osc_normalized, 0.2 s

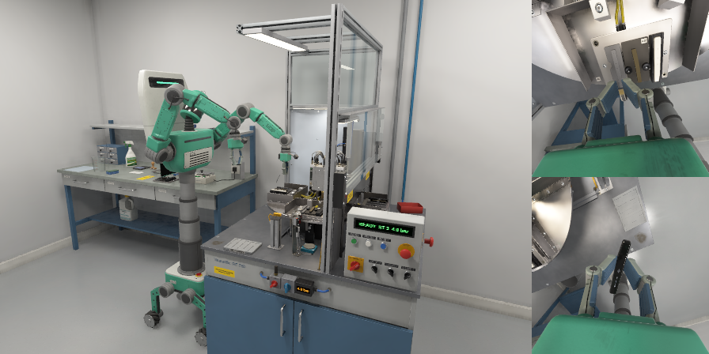R 490 -176 430, 14 -11 -98, -58 -81 1, 14. L 598 269 297, 0 0 -100, -1 -100 0, 8. Base. Camera 1399 -1767 781, -41 88 -23, 91 42 0

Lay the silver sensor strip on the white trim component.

[0.000, 0.000, 0.000, 0.000, 0.000, 0.000, 0.86, 0.001, -0.132, 0.019, 0.000, 0.000, 0.000, 0.86, 0.000, 0.000, 0.000]
